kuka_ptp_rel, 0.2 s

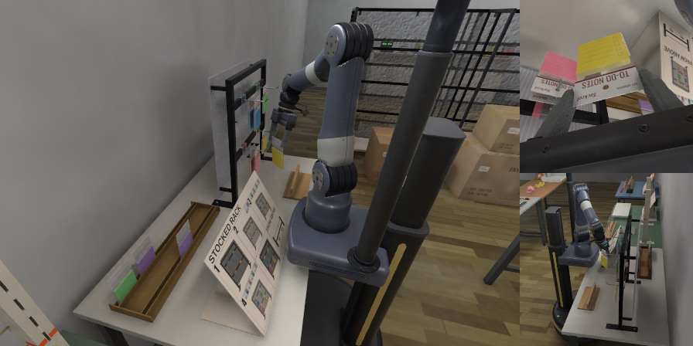R joints 54 12 102 17 74 -107, 297 -219 311, 16 26 -95, -74 67 6, 81. Torso joints 510. Base. Camera 87 706 749, 25 -81 -53, -95 -30 1

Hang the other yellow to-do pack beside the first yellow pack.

PTP_REL {A1 7.85, A2 8.90, A3 -6.49, A4 2.82, A5 2.31, A6 2.85}
GRIP(76.9)
